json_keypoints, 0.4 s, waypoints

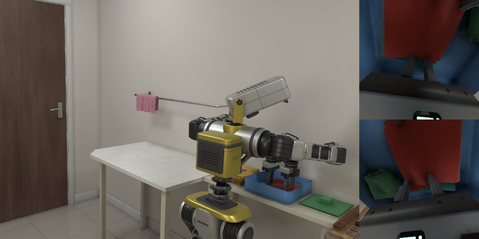R 450 -88 40, -1 1 -100, 99 -10 -1, 46. L 472 36 36, 0 0 -100, -100 3 0, 23. Base. Camera -1133 -798 649, 71 69 -16, 70 -71 4
{"right": {"points": [450.9, -88.5, 159.7, 417.2, -84.3, 40.0, 483.1, -91.1, 39.5]}, "left": {"points": [471.5, 35.8, 155.5, 450.2, 36.6, 35.5, 493.2, 35.1, 35.6]}, "base": [0.0, 0.0, 0.000]}

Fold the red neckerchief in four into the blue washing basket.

{"right": {"points": [451.0, -88.5, 159.6, 417.3, -84.3, 39.9, 483.2, -91.1, 39.4]}, "left": {"points": [466.8, 35.8, 153.9, 441.4, 36.7, 33.9, 492.5, 35.0, 33.9]}}
